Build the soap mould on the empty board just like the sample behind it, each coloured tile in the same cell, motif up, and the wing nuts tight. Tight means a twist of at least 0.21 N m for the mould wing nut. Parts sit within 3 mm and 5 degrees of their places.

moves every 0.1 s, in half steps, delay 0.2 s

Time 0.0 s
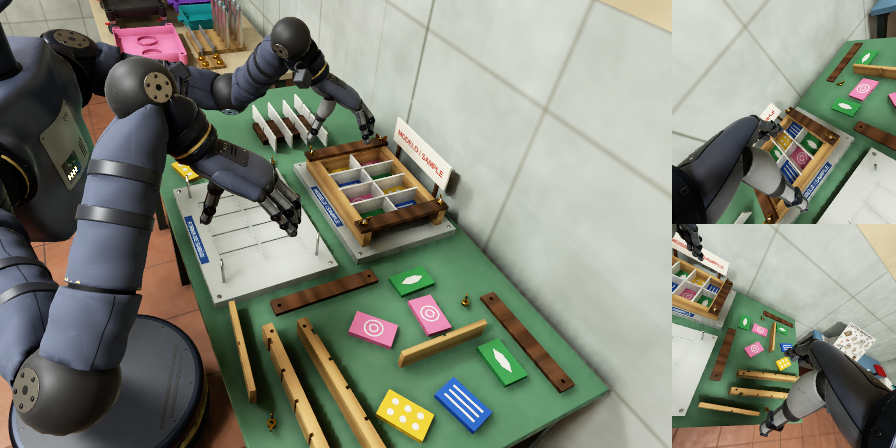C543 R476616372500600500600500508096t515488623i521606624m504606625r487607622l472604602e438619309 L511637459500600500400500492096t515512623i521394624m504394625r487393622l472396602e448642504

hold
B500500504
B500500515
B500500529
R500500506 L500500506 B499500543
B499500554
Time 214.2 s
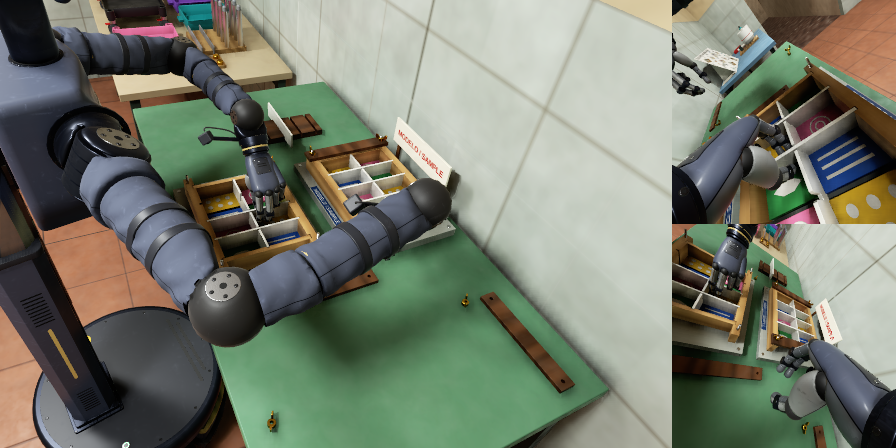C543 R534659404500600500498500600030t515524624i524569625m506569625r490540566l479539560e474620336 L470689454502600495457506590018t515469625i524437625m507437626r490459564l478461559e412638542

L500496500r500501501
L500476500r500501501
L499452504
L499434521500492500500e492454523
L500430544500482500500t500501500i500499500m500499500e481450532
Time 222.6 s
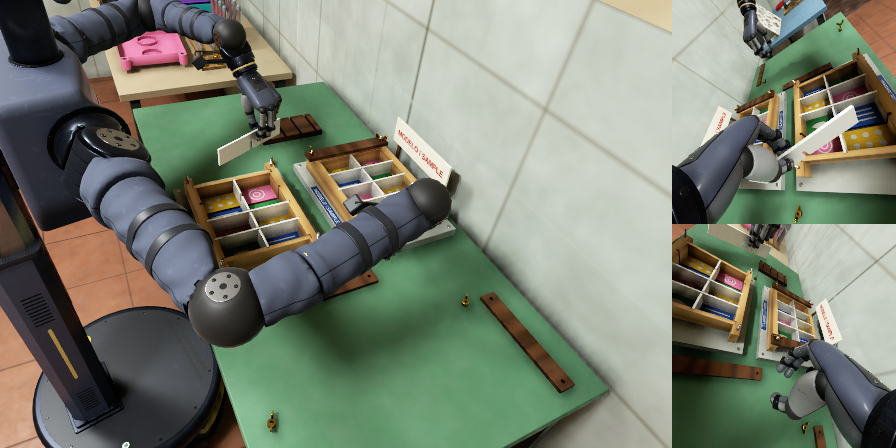C543 R534659404500600500498500600030t515524624i524569625m506569625r490540566l479539560e474620336 L465660491500600500428500569000t515460625i523445626m507446626r490457556l478458551e389620563

L494542425500534500500
L494546439500528500500
L497540453499522499500
L498532470499512499500t500484494i499507497
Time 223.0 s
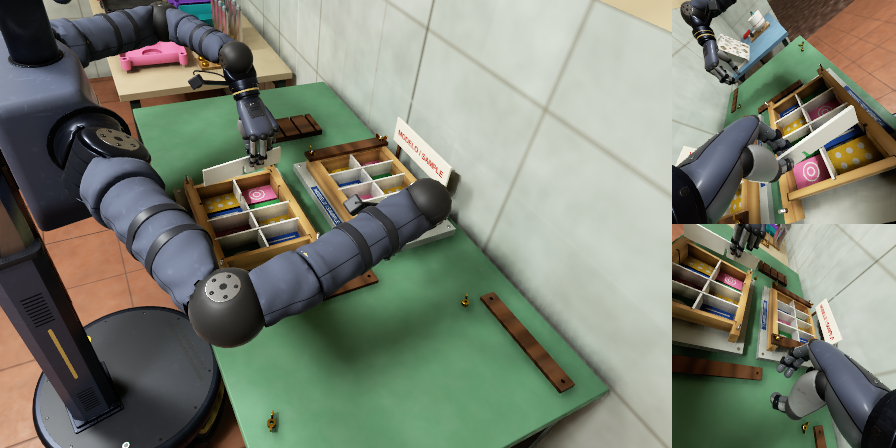C543 R534659404500600500498500600030t515524624i524569625m506569625r490540566l479539560e474620336 L464667474499600500449499586000t515460625i523445626m507446626r490457556l478458551e400623556

L497522486500506500500
L498510496
hold
L500500500
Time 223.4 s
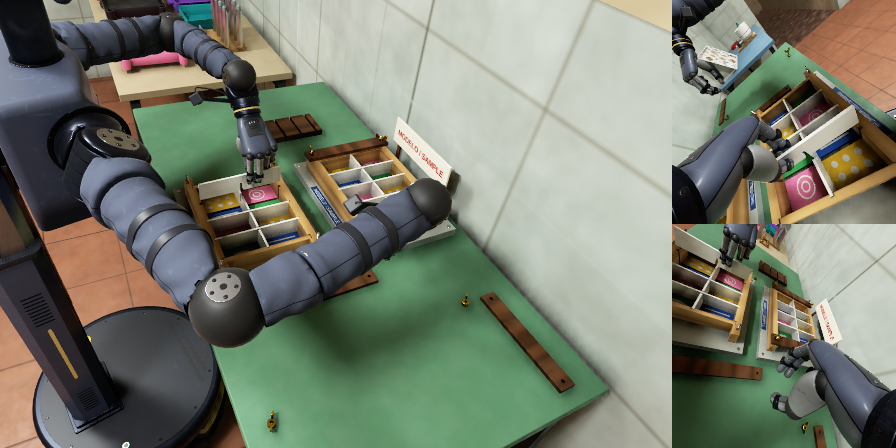C543 R534659404500600500498500600030t515524624i524569625m506569625r490540566l479539560e474620336 L464674468500600500457500590000t515460625i524445625m507446626r490457556l478458551e405628552

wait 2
L497510503496504496500
L496518504493506493500
L496516504493504496500
L497510503
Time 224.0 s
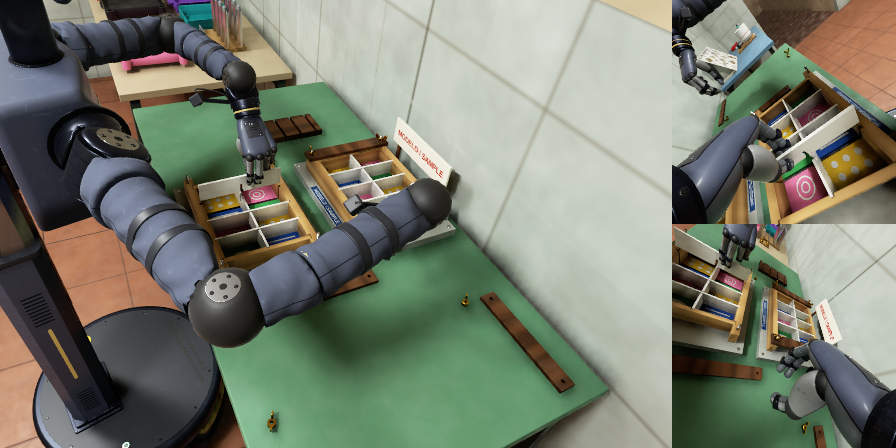C543 R534659404500600500498500600030t515524624i524569625m506569625r490540566l479539560e474620336 L464675468501600499458501591000t515460625i524445625m507446626r490457556l478458551e404629552

L500506497500500500500
L503504494
L501502499
L500502506
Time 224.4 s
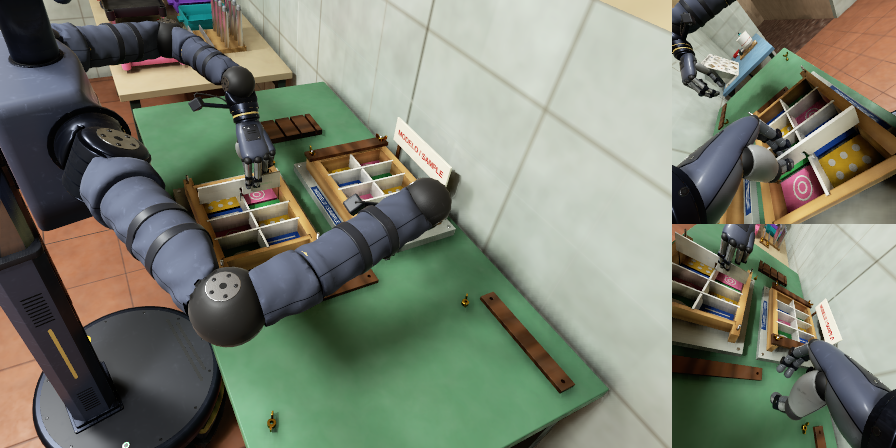C543 R534659404500600500498500600030t515524624i524569625m506569625r490540566l479539560e474620336 L463677469503600496460505591000t515460625i524445625m507446626r490457556l478458551e402632553

L500502503
hold
L500502497
L497504500
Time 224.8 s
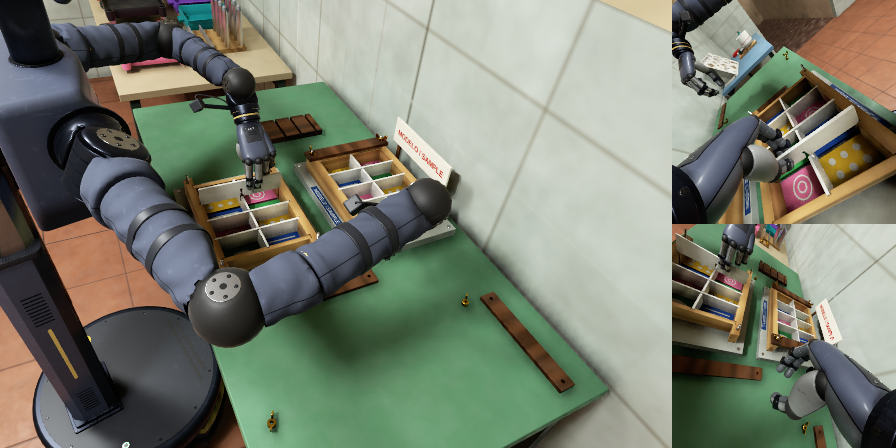C543 R534659404500600500498500600030t515524624i524569625m506569625r490540566l479539560e474620336 L463678469503600496460505591000t515460625i524445625m507446626r490457556l478458551e402633553

L499504501
L499506501
L500504500
hold
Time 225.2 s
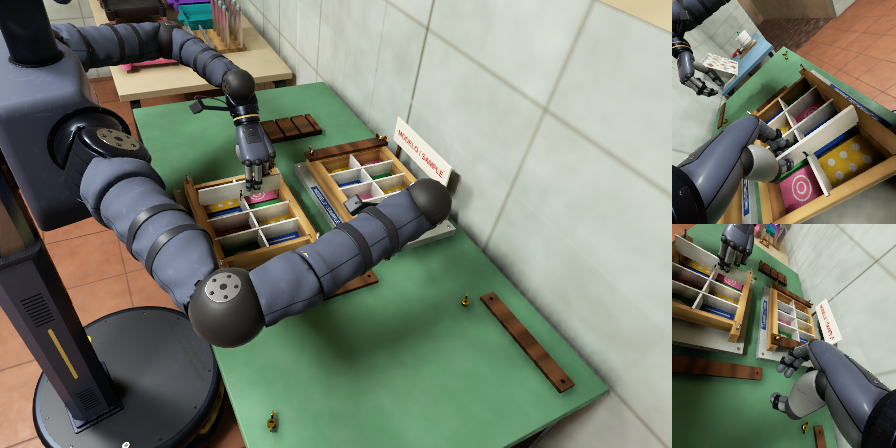C543 R534659404500600500498500600030t515524624i524569625m506569625r490540566l479539560e474620336 L463679469503600496460505591000t515460625i524445625m507446626r490457556l478458551e402633553

hold
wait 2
Lt501487495i499505498m498507496
L500504500t500490496i499503499m498506497
L500512500499500499500t500492497m499505497
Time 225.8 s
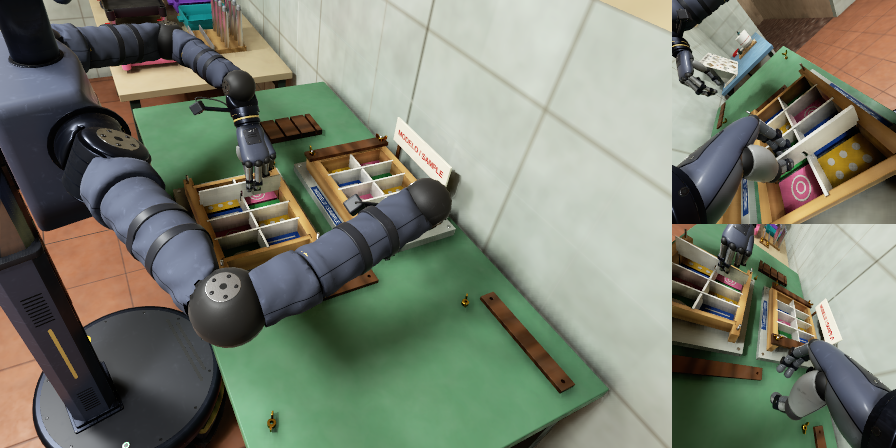C543 R534659404500600500498500600030t515524624i524569625m506569625r490540566l479539560e474620336 L463679469503600496460505591000t515460625i524445625m507446626r490457556l478458551e402633553

L499520499t500493498i500503499m500504498r500501501l500500501
L497524500t500494498i500502499r500501502
L499526501r500501502l501501502
L500524500t500494499m500503499r500501502l501501502
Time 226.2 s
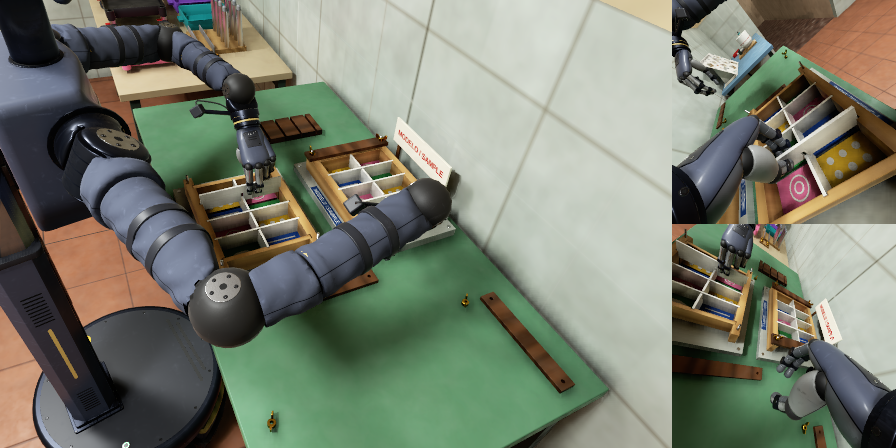C543 R534659404500600500498500600030t515524624i524569625m506569625r490540566l479539560e474620336 L463682468503600496460505591001t514461625i524445625m506445626r490457556l478458551e402635553

L500522500t500495499r500501502l501501502
L500516500r500501502l500501502
L500508500r500500502
Ll500500502
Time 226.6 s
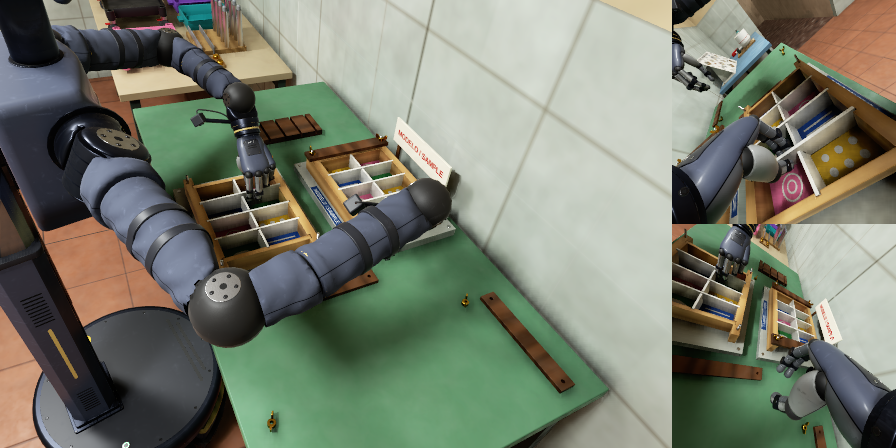C543 R534659404500600500498500600030t515524624i524569625m506569625r490540566l479539560e474620336 L463687468503600496460505591002t514461625i524444625m506445626r490458559l479460553e401638552

L500502500t500496499i500501500m500503499r500500501l500500501
Lt500499500m500501500r500500499l500500499
Lt500501500i500499500m500499500l500500499
Lt500502500i500498500m500498500
Lt500503500i500496500m500496500
Lt500504500i500495500m500495500
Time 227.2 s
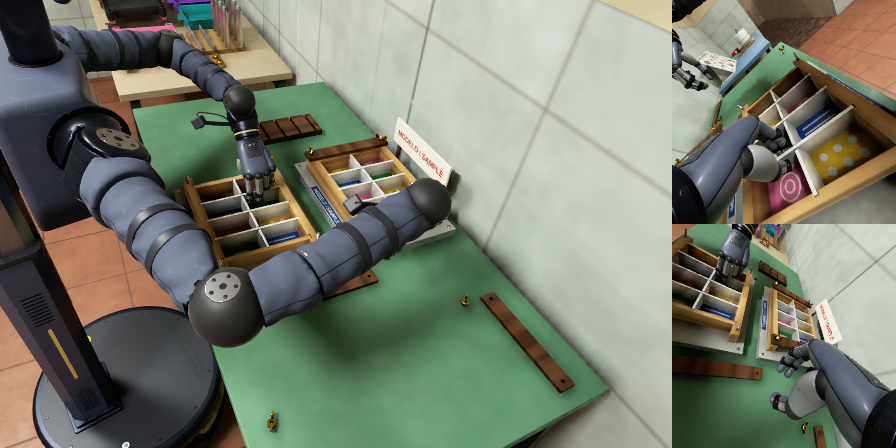C543 R534659404500600500498500600030t515524624i524569625m506569625r490540566l479539560e474620336 L463688468503600496460505591003t514462625i524444625m506445626r490459560l478460554e401639552

Lt500507499i500494500m500493499r500500502l500500502
Lt500505499i500497500m500496499r500501504l500500503
Lr500501505
Lt501500500r500501503
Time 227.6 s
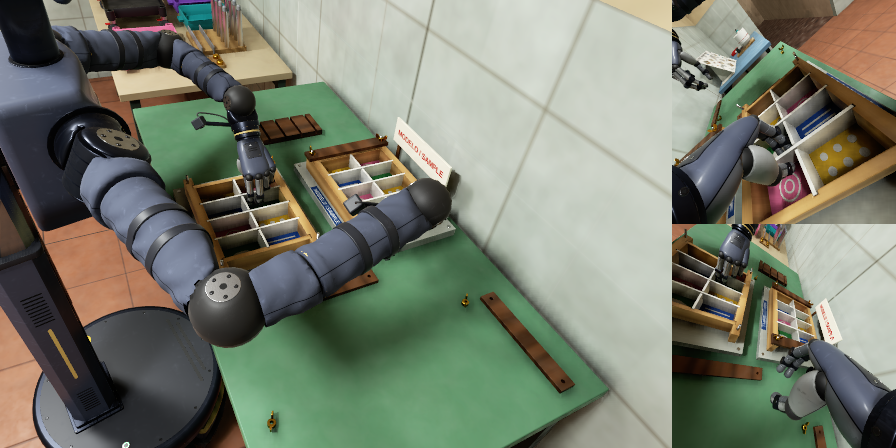C543 R534659404500600500498500600030t515524624i524569625m506569625r490540566l479539560e474620336 L463689468503600496460505591013t514467625i524439625m506439626r490459560l478460555e401639552

Lr500500502l501500502
Ll501501502
Ll500500501
Ll500500501
hold
R501500499500502500500t500496500i500505500m500505500 L499496501
R511506488500508500500t500490500i500510500m500511500 L499476501
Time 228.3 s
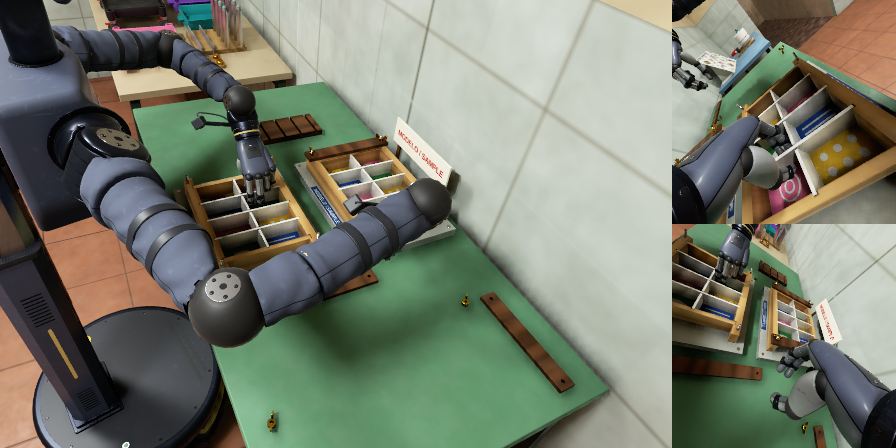C543 R534659404500600500498500600030t515524624i524569625m506569625r490540566l479539560e474620336 L463689468503600496460505591017t515469624i524437625m506437625r490460566l478461559e401639552

R522516477500516500500i500509500 L497454503
R533524465500526500500m500505500 L489438523500494500500e486458520
R543528455500532500500 L479436546501486501500t500504500i500496500m500496500
R546528455500534500500 L468452569501480501500t500507500i500493500m500494500
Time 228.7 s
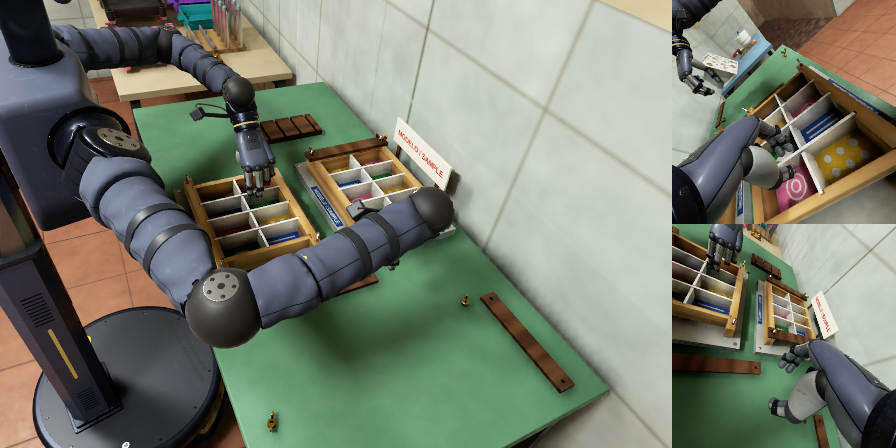C543 R538662401499600500507500600048t514515624i524578625m506579625r490540566l479539560e473620335 L463682469503600496459505591017t515469624i524437625m506437625r490460566l478461560e401636553

R546530455499536499500 L461472584501478501500
R546530455499536499500 L460482592501476501500m500497500
R546530455500534497500 L458482590500476503500t500501500
R547530454500534497500 L458484590500476503500e403482532
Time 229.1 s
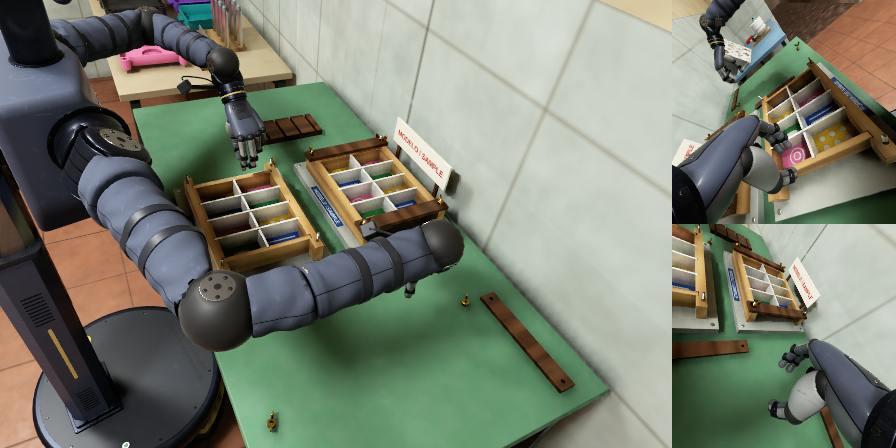C543 R548668390499600500534501594050t514514624i524579625m506579625r490540566l479539560e472619334 L456672486504600497445504584029t515475624i524431625m506431625r490460566l478461560e388629562

R545530452500536500500 L458484590501476501500e406478524
R547530454500536500500 L458482590501474501500
R547532454499534499500 L458482590500474503500
R546532455499534499500 L460484592500476503500
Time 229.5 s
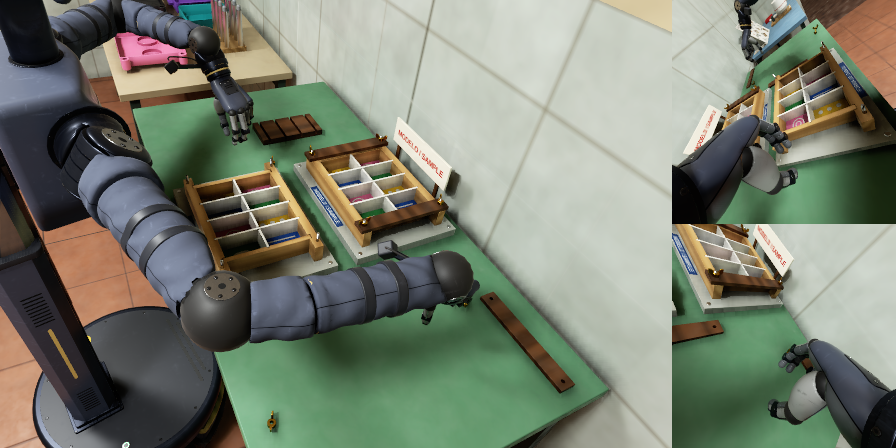C543 R558675380499600500558500582050t514514624i524579625m506579625r490540566l479539560e472620334 L447668506503600498430504572030t515476624i524430625m506431625r490460566l478461560e367625569

R546530455499536499500 L461484590503476503500
R547530454499536499500 L460482589503476503500
R546530455499534499500 L458482590500476503500
R539526462499530499500 L460482592500474503500
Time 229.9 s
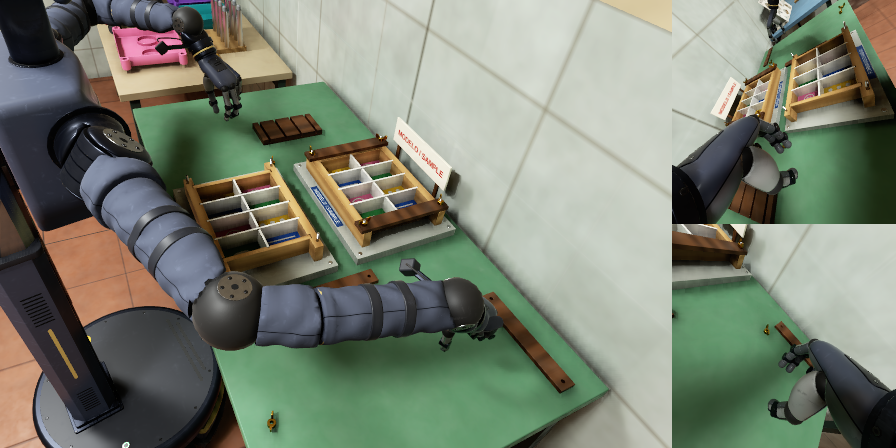C543 R569682369499600500577500563050t514514624i524579625m506579625r490540566l479539560e475623337 L438665526502600500418502557030t515476624i524430625m506431625r490460566l478461560e346623571

R532520469500524500500 L460484589500476503500
R522514477500516500500 L465486577501480501500
R514510485499510499500 L472488562501482501500
L481490543501488501500
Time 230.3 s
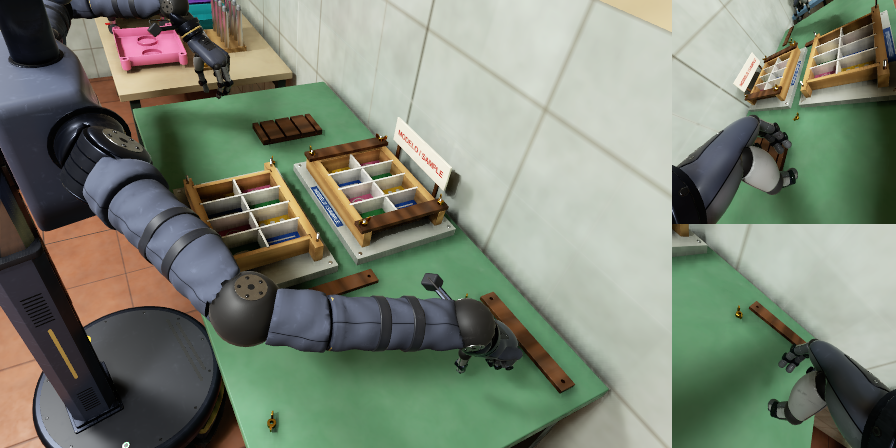C543 R577688361499600501589501546050t514514624i524579625m506579625r490540566l479539560e478627341 L429661546501600500409501541030t515476624i524430625m506431625r490460566l478461560e330621568

L488494527501492501500
L493498513
R500500500
hold
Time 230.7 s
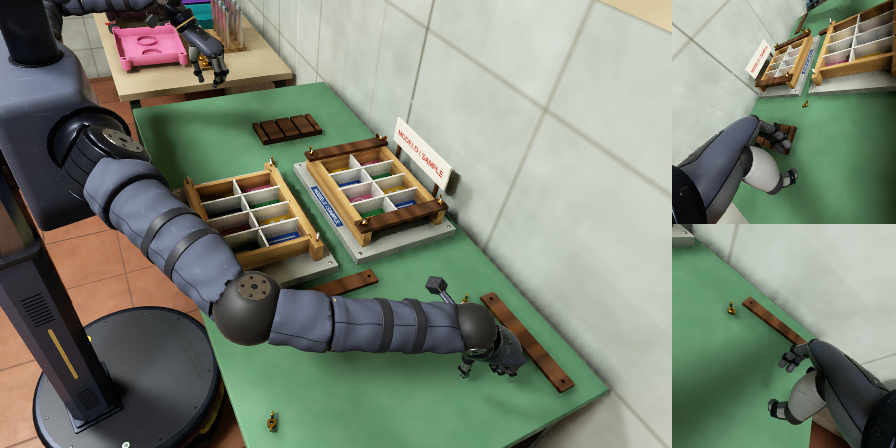C543 R578688360500600500590500543050t514514624i524579625m506579625r490540566l479539560e479628342 L425659555500600500405500533030t515476624i524430625m506431625r490460566l478461560e324620566

hold
B501500500
L500500500 B509500500
B522500500
B537500500
B548500500
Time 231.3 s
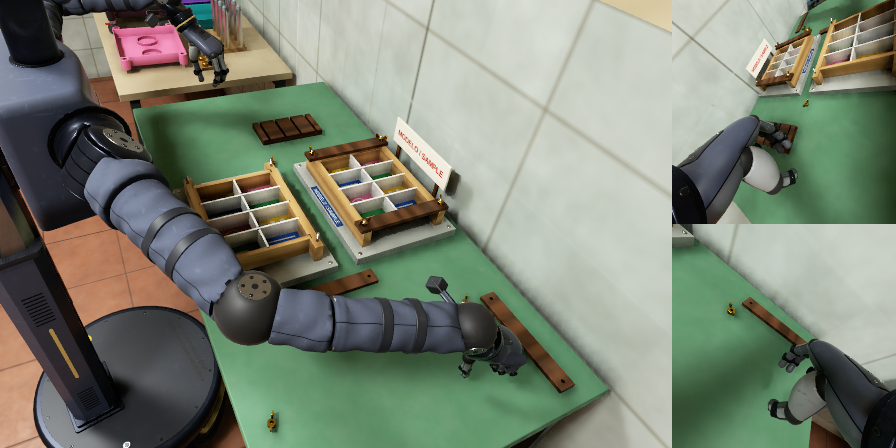C543 R578688360500600500590500543050t514514624i524579625m506579625r490540566l479539560e480628343 L425659555500600501405500533030t515476624i524430625m506431625r490460566l478461560e325620567

B554500501
B554500501
B550500500
B541500500
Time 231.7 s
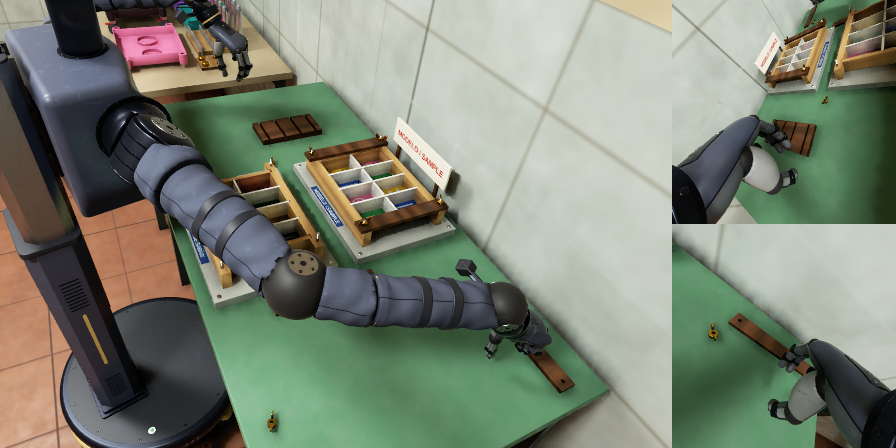C543 R595689373500600500590500543050t514514624i524579625m506579625r490540566l479539560e496628354 L442659567500600501405500533030t515476624i524430625m506431625r490460566l478461560e341620578

B528500500
B512500500
R494494494501502499500
hold
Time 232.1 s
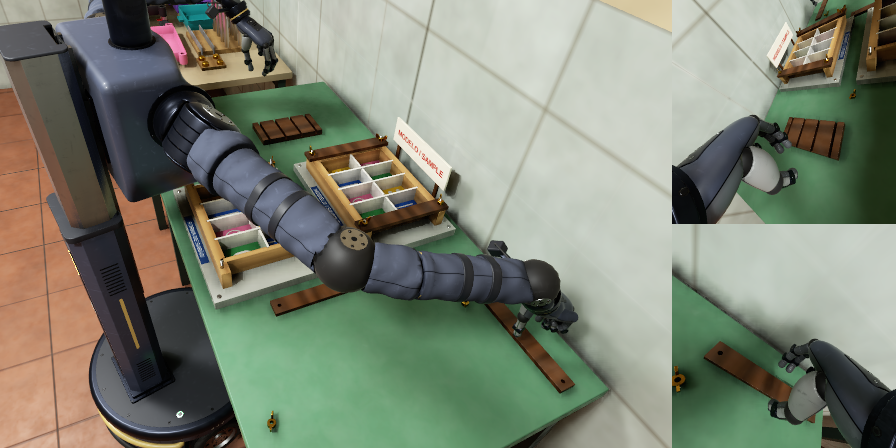C543 R610689384499600499590501543050t514514624i524579625m506579625r490540566l479539560e511628365 L457660578500600500405500533030t515476624i524430625m506431625r490460566l478461560e356620589

R497498497
hold
hold
hold
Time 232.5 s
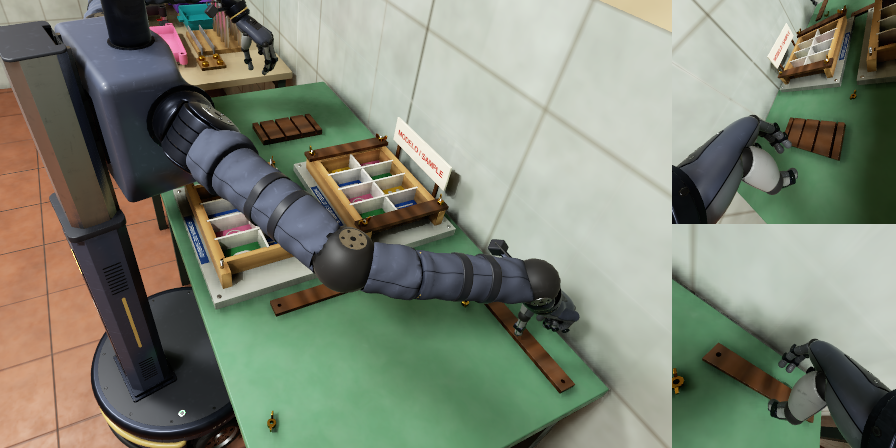C543 R610688383500600500591500542050t514514624i524579625m506579625r490540566l479539560e511628365 L456659578500600501405500533030t515476624i524430625m506431625r490460566l478461560e356620589

hold
hold
hold
R501506501
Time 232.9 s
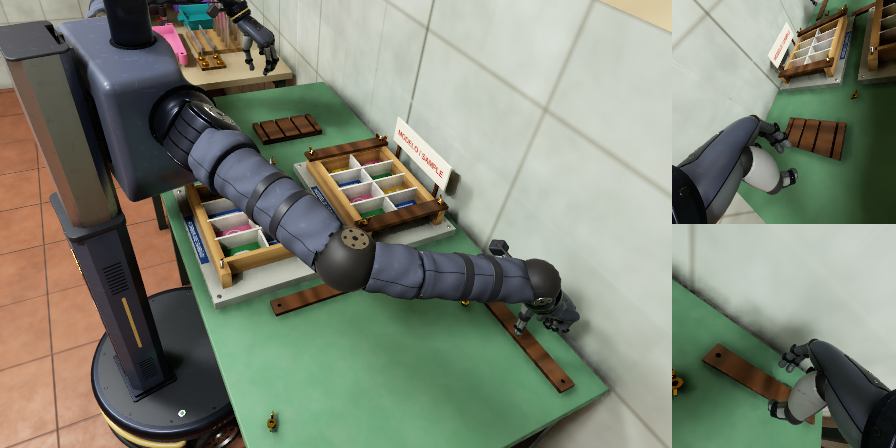C543 R610688383500600500591500542050t514514624i524579625m506579625r490540566l479539560e511628365 L457659578500600501405500533030t515476624i524430625m506431625r490460566l478461560e356620589

R500512500
R500514500
R500512500
R501508501
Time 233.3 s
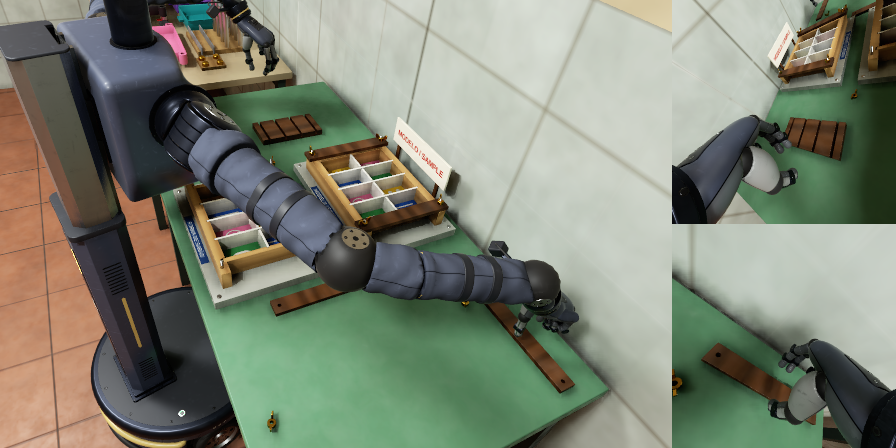C543 R610689383500600500591500542050t514514624i524579625m506579625r490540566l479539560e511628365 L457659578500600500405500533030t515476624i524430625m506431625r490460566l478461560e356620589

hold
hold
R499498499
hold
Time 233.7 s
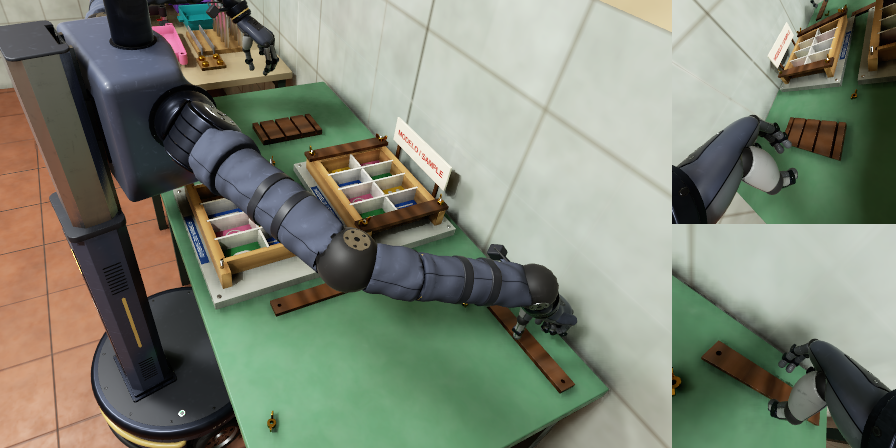C543 R610692383500600500591500542050t514514624i524579625m506579625r490540566l479539560e512629366 L457659578500600501405500533030t515476624i524430625m506431625r490460566l478461560e356620589

hold
hold
R500516500
R500530500
R500532500
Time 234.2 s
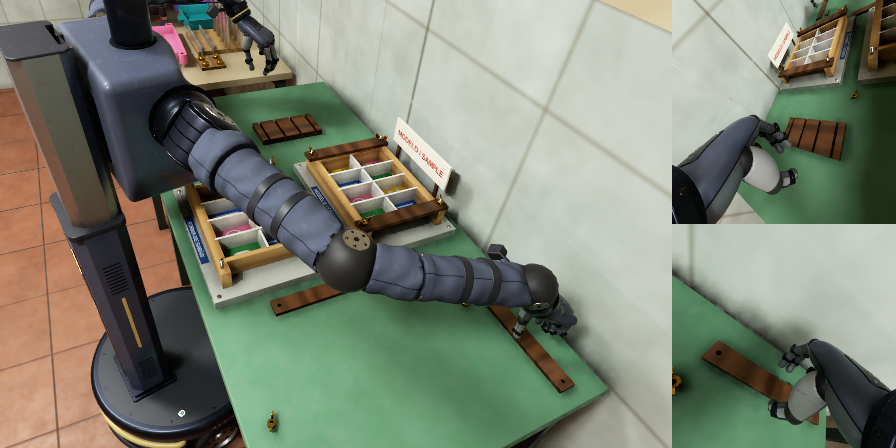C543 R610691383500600500591500542050t514514624i524579625m506579625r490540566l479539560e512629366 L457659578500600501405500533030t515476624i524430625m506431625r490460566l478461560e356620589

R500526500
R500518500
R500510500
hold
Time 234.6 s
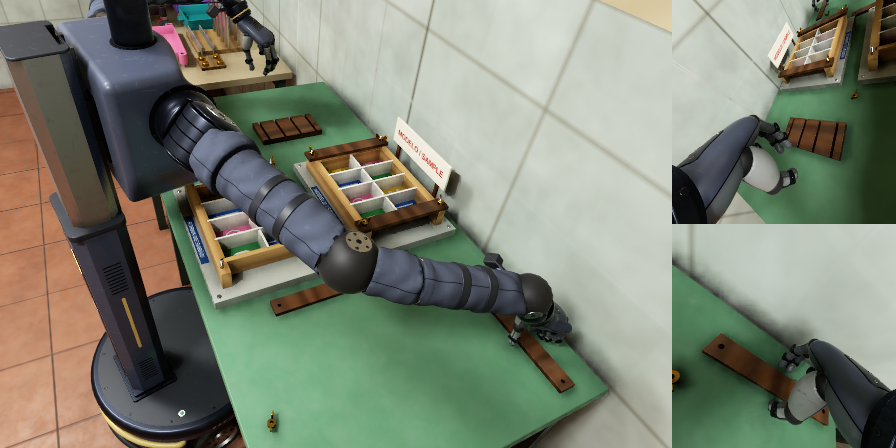C543 R610697383500600500591500542050t514514624i524579625m506579625r490540566l479539560e512632367 L457659578500600501405500533030t515476624i524430625m506431625r490460566l478461560e356620589

hold
Rt501505500i500496500m500496500
Ri500495500m500495500
Rt500505500
Rt500504500i500495500m500495500
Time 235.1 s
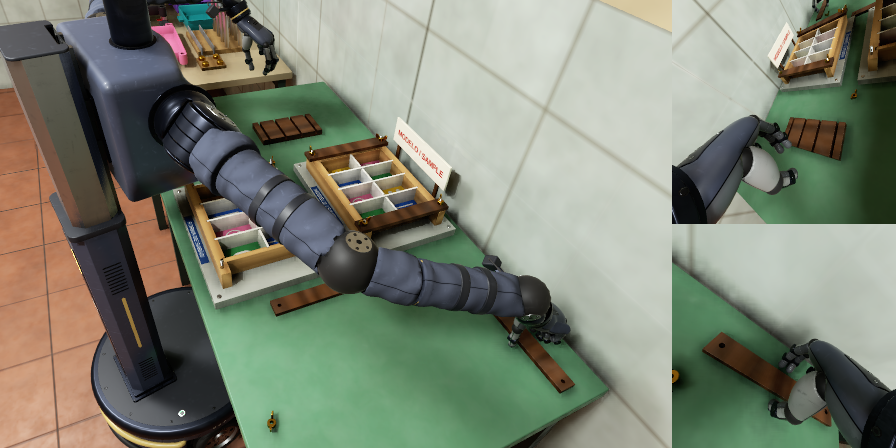C543 R610699383500600500591500542049t515515624i524578625m506579625r490540566l479539560e513632368 L457659578500600501405500533030t515476624i524430625m506431625r490460566l478461560e356620589

Rt500504500i500495500m500496500
Ri500495500m500496500
Rt500504500i500495500m500495500
Ri500495500
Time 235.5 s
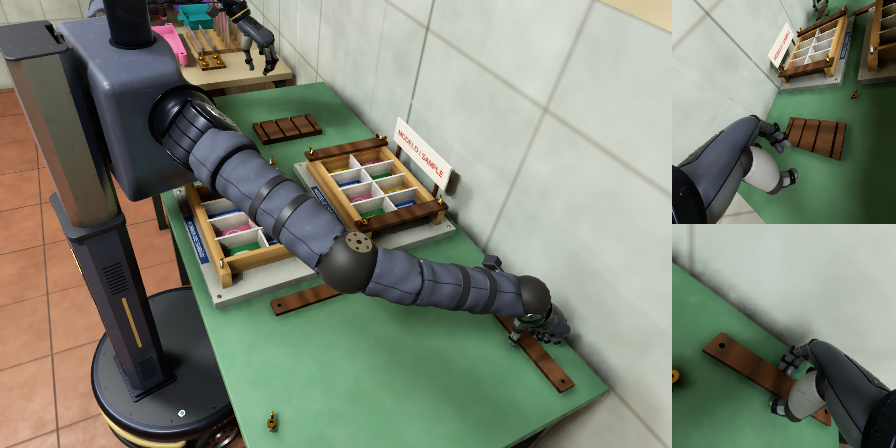C543 R610699383500600500591500542040t515518624i524574625m506573625r490540566l479539560e513632368 L457659578500600500405500533030t515476624i524430625m506431625r490460566l478461560e356620589

Rt500500501i500495500m500501500
Rt500499500i500494500m500501500
Rt500504499i500498499m500498499l500500499
Rt501509499i499496499m500495499r500500498l500500498
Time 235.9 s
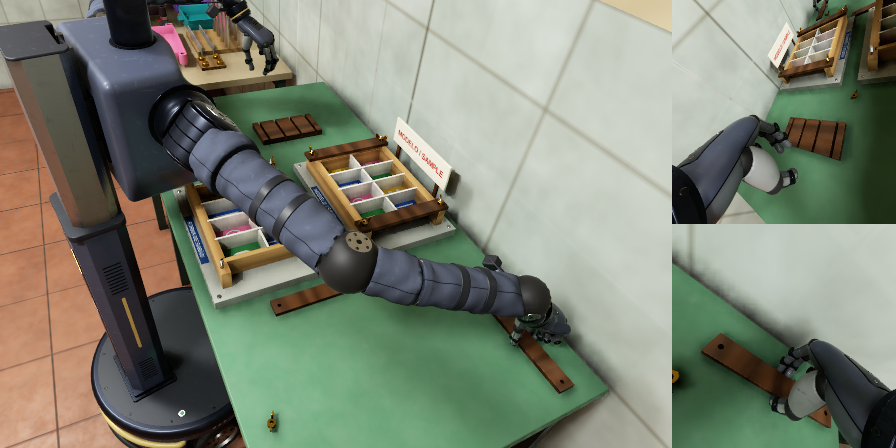C543 R610698383500600500591500542034t515520624i524569626m506569625r490540566l479539560e513632368 L457659578500600500405500533030t515476624i524430625m506431625r490460566l478461560e356620589

Rt501515497i499495498m500493498r500500497l500500497
Rr500500497l501500497
Ri499493498m500493498r500500497
Rr500500497l501501498
Ri499493499r500500497l500500498
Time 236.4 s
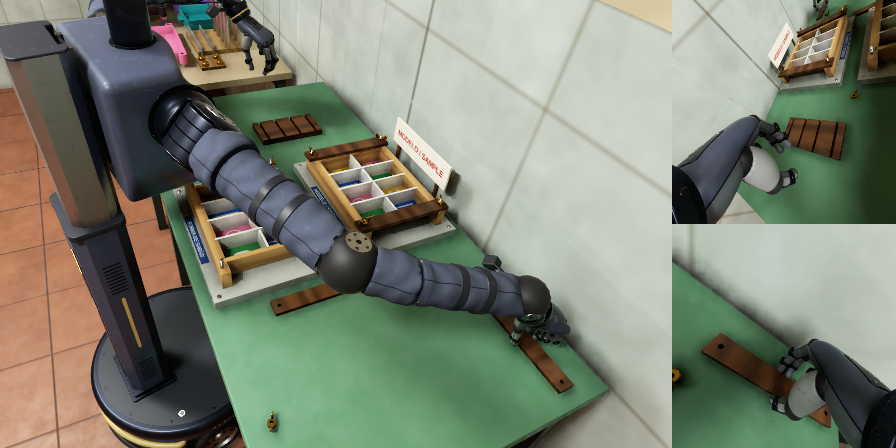C543 R610699383500600500591500542032t515522624i524568625m506568625r490540563l479539557e513632368 L457659578500600500405500533030t515476624i524430625m506431625r490460566l478461560e356620589

hold
Rr500500497l500500498
hold
R500498500
R500492500r500501498l500501498
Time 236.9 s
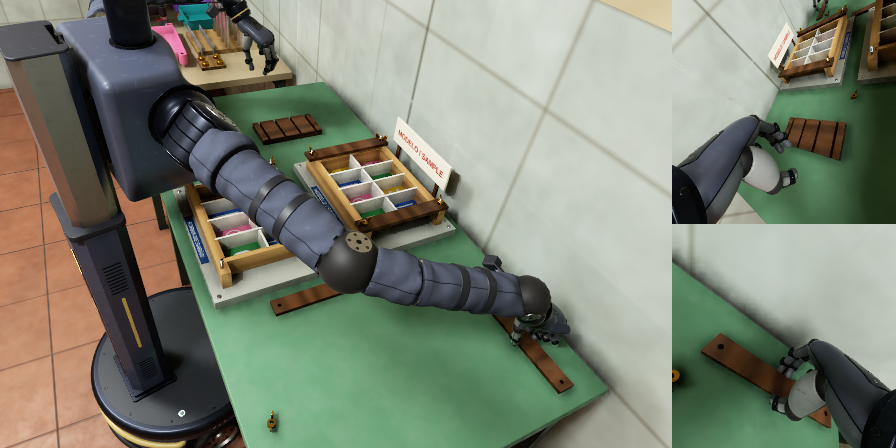C543 R610699383500600500591500542031t515521624i524568625m506568625r490540559l479540554e513632368 L457659578500600500405500533030t515476624i524430625m506431625r490460566l478461560e356620589

R501478499
R499464499
R499458501r499502499l500501499
R500462500
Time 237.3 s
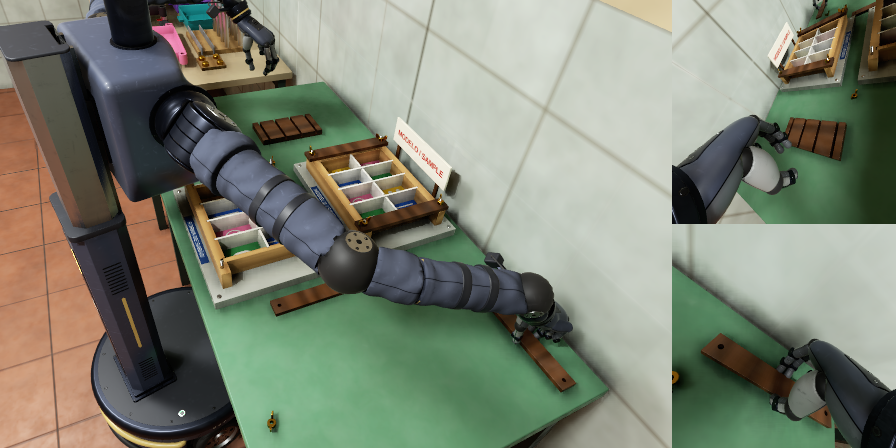C543 R610696383500600500591500542031t515521624i524568626m506568625r491541557l479541551e512631367 L457659578500600501405500533030t515476624i524430625m506431625r490460566l478461560e356620589

R500476500
hold
hold
hold
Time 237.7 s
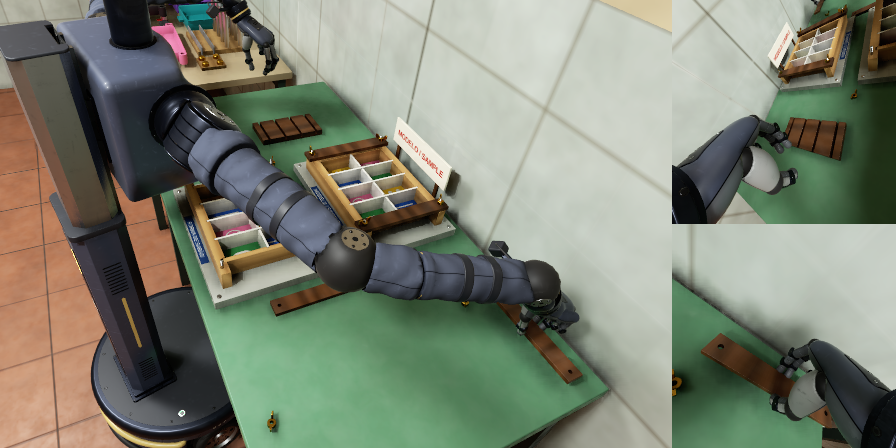C543 R610689383500600500591500542031t515521624i524568626m506568625r490542556l478542551e511629365 L457659578500600501405500533030t515476624i524430625m506431625r490460566l478461560e356620589

B497500500
B488500500
B476500500
B464500500
B453500500
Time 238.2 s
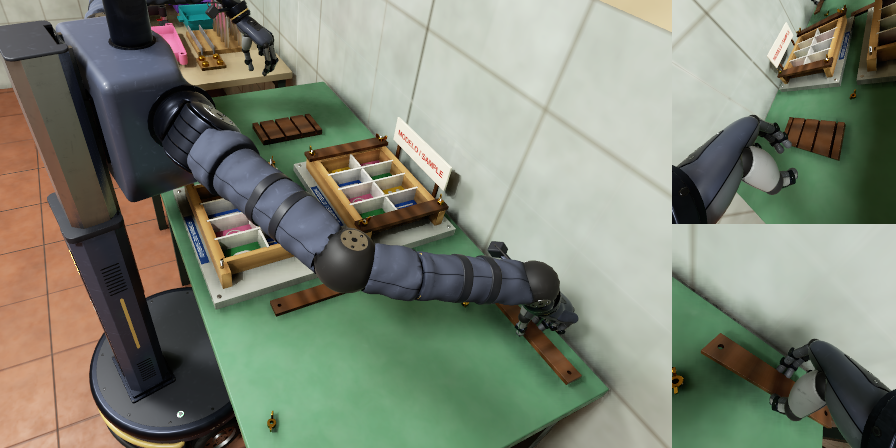C543 R609690383500600500591500542031t515521624i524568626m506568625r490542556l478542551e510629364 L456660577500600500405500533030t515476624i524430625m506431625r490460566l478461560e354620588

B446500499
B441500499
B438500500
B438500500
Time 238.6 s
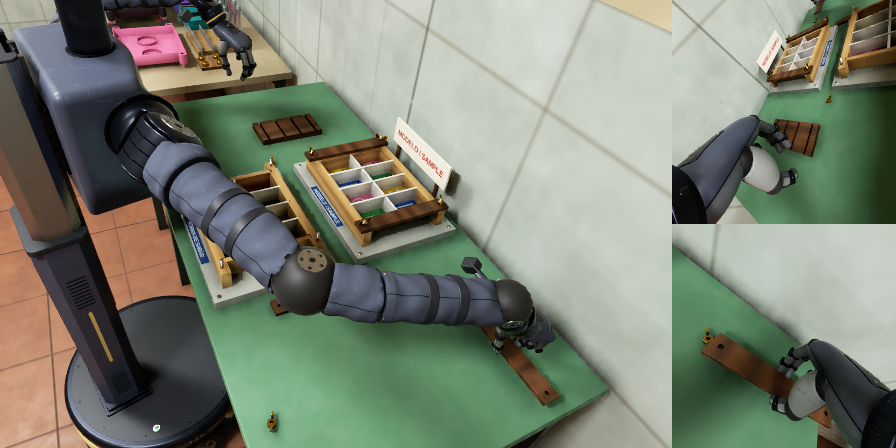C543 R593689370500600500591500542031t515521624i524568626m506568625r490542556l478542551e494629353 L439659565500600500405500533030t515476624i524430625m506431625r490460566l478461560e339620576

B442500500
B447500500
B455500500
B466500500
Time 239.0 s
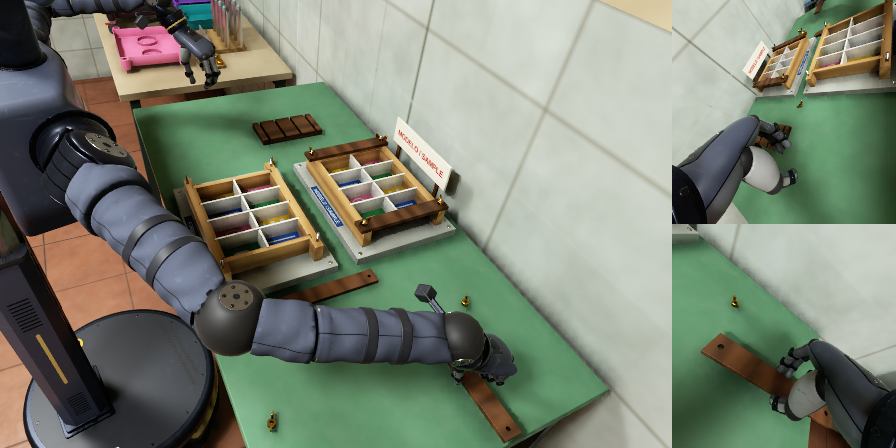C543 R570689354500600500591500542031t515521624i524568626m506568625r490542556l478542551e472629337 L417659549500600501405500533030t515476624i524430625m506431625r490460566l478461560e317620561

B479500500
B491500500
hold
hold
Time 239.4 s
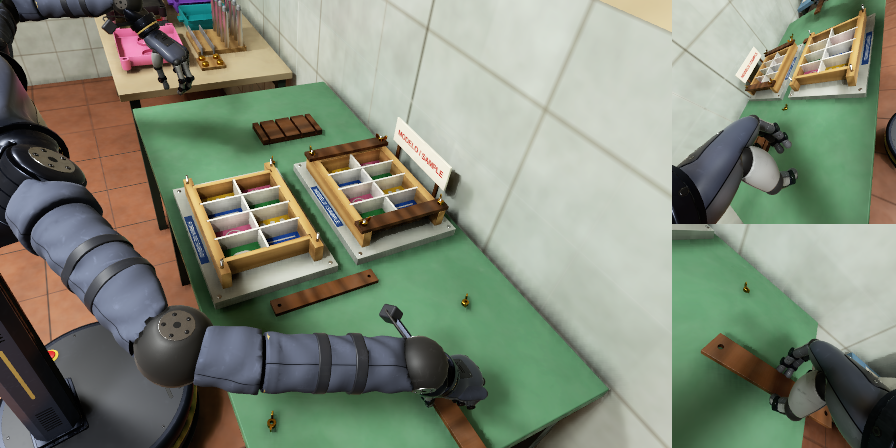C543 R557689345500600500591500542031t515521624i524568626m506568625r490542556l478542551e459629327 L404659540501600501405500533030t515476624i524430625m506431625r490460566l478461560e304620551

hold
hold
R482490519500494500500
R469484542500486500500
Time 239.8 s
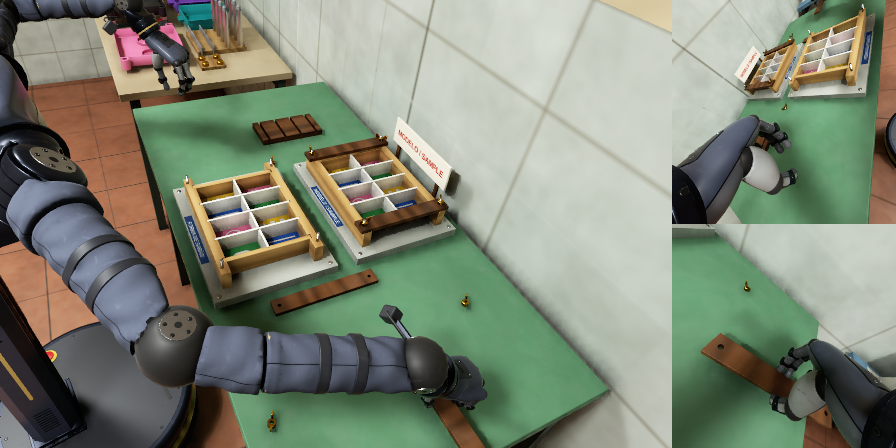C543 R558689345500600500591500542031t515521624i524568626m506568625r490542556l478542551e459629327 L405659540500600500405500533030t515476624i524430625m506431625r490460566l478461560e304620551

R452478559500480500500
R441472574500476500500
R436468579500474500500
R434468581501474501500
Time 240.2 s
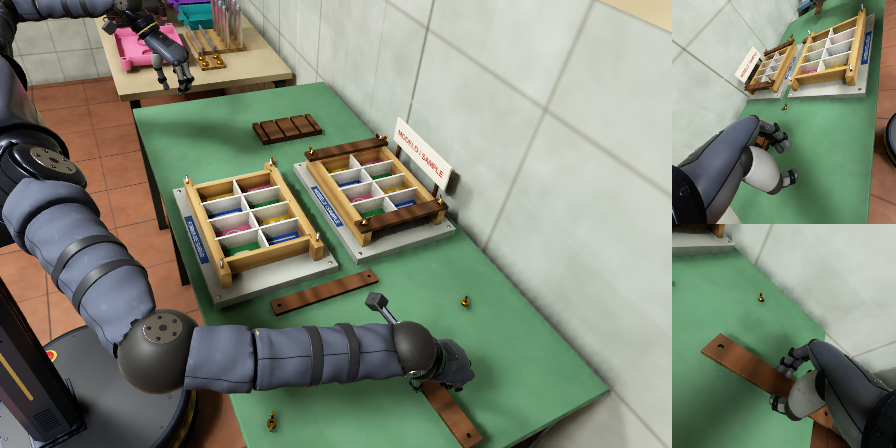C543 R552686353500600500586500551031t515521624i524568626m506568625r490542556l478542551e455625323 L405659540500600500405500533030t515476624i524430625m506431625r490460566l478461560e304620551

R434470581501474501500
R437470581501474501500
R437470581501472501500
R437468581500472500500
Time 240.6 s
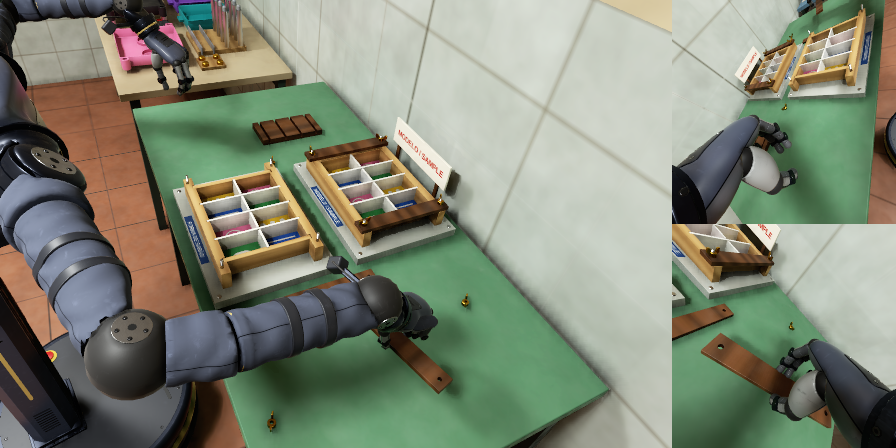C543 R537680371500600500575500566031t515521624i524568626m506568625r490542556l478542551e451619318 L405659540500600501405500533030t515476624i524430625m506431625r490460566l478461560e304620551

R436470579500474500500
R437470581501474501500
R436470582501474501500
R437470581501474501500
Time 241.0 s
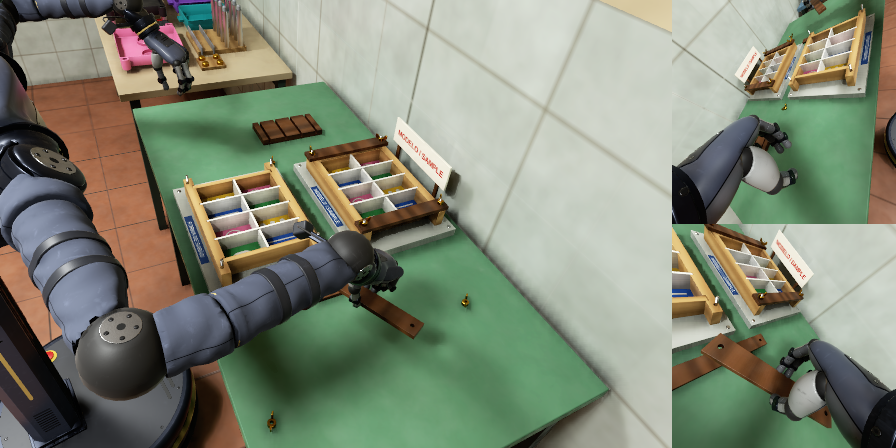C543 R523673389501600500559500580031t515521624i524568626m506568625r490542556l478542551e450617318 L405659540500600501405500533030t515476624i524430625m506431625r490460566l478461560e304620551

R437470581500474503500
R437470581500474500500
R434474581500472500500
R434480581500472500500e536522540
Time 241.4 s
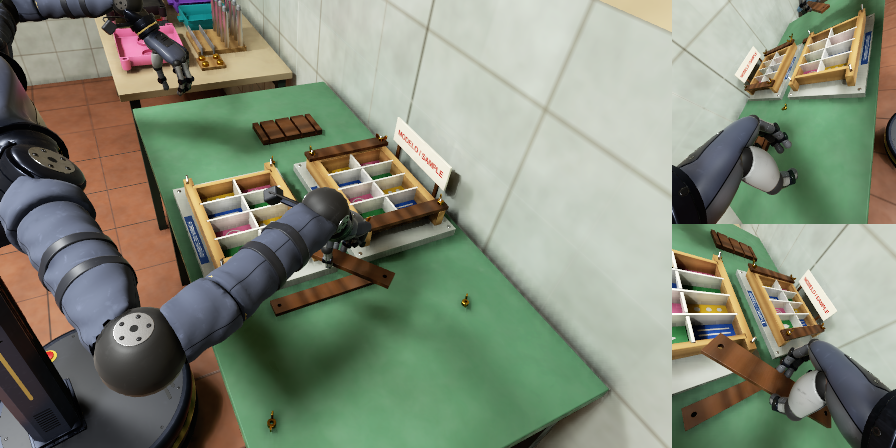C543 R509666407500600500542500591031t515521624i524568626m506568625r490542556l478542551e454621321 L405659540500600501405500533030t515476624i524430625m506431625r490460566l478461560e304620551

R436490582501474501500
R434498584501474501500
R434504584500472500500
R434506584500472500500
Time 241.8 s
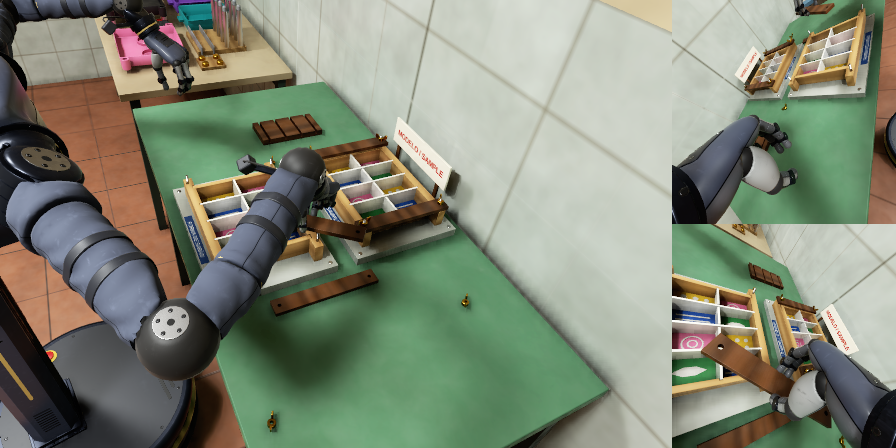C543 R495662425500600500523500597031t515521624i524568626m506568625r490542556l478542551e461627329 L405659540500600501405500533030t515476624i524430625m506431625r490460566l478461560e304620551

R434508584501472501500
R434510584501474501500
R433510582500474500500
R433510582500472500500
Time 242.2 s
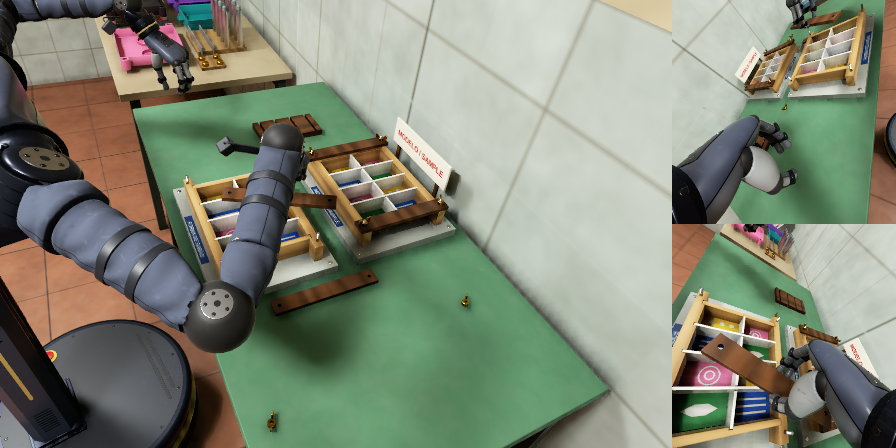C543 R480664444500600500501500600031t515521624i524568626m506568625r490542556l478542551e470635344 L405659540500600501405500533030t515476624i524430625m506431625r490460566l478461560e304620551

R436510582500472500500
R436510582500474500500e517516593
R433510582501474501500e511512593
R436512579503474500500
